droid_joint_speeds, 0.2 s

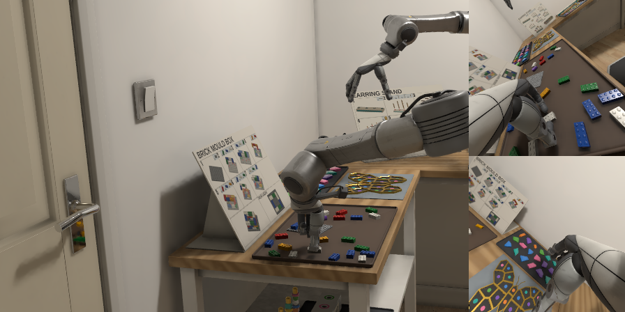R joints 35 103 -27 112 -92 58 -149, 526 -421 297, 0 0 -100, 100 0 0, 104, tips 9 -10 133, 25 112 135, 7 113 135, -11 113 131. L joints 60 58 -73 89 112 -50 -57, 642 234 17, 0 0 -100, -8 100 0, 11, tips 16 -31 123, 18 -70 124, 7 -46 80, -11 -43 71. Torso joints 722. Camera 469 1637 528, 24 -95 -19, -97 -23 -6

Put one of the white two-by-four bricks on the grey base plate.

[0.00, 0.00, 0.00, 0.00, 0.00, 0.00, 0.00, 0.00, 0.000, 0.000, 0.000, 0.000, 0.000, 0.000, 0.000, 0.000, 0.000, 0.000, 0.000, 0.000, -0.02, -0.02, 0.00, -0.03, -0.01, 0.01, -0.02, 0.90, 0.000, 0.000, 0.000, 0.000, 0.000, 0.000, 0.000, 0.000, 0.000, 0.000, 0.000, 0.000, 0.000]
